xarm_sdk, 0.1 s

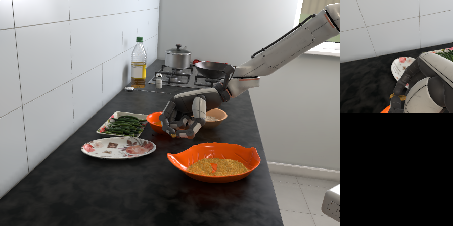R 492 -431 1006, 63 29 -72, 42 -91 0, 0, tips 24 52 154, 26 76 157, 9 62 97, -14 59 86, -31 57 78. Camera 1035 258 1398, -57 -75 -34, -81 59 6
arm.set_servo_cartesian([491.6, -430.6, 1006.1, -179.8, -44.1, 24.5])
arm.set_gripper_position(0)
arm.move_thumb(24.2, 52.1, 154.4)
arm.move_index(26.3, 75.9, 157.0)
arm.move_middle(9.3, 61.8, 96.8)
arm.move_ring(-14.5, 58.7, 86.2)
arm.move_little(-30.7, 57.0, 78.1)

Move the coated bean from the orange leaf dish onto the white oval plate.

arm.set_servo_cartesian([524.1, -470.6, 1007.2, -180.3, -47.1, 31.2])
arm.set_gripper_position(3)
arm.move_thumb(25.2, 56.1, 153.4)
arm.move_index(27.3, 72.5, 155.0)
arm.move_middle(9.3, 62.9, 94.2)
arm.move_ring(-14.5, 59.1, 83.6)
arm.move_little(-29.7, 57.0, 77.1)
